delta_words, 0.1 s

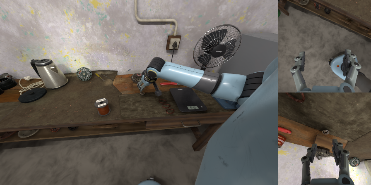R 31 383 506, -18 83 53, -85 14 -51, 48. L -479 311 -5, -15 92 36, 90 -3 44, 104. Camera 472, 0 65 76, 100 0 0

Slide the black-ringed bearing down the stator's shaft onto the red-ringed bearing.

R left 2 down 22 away 7 tipnear 10 cw 4 tipright 2 L right 0
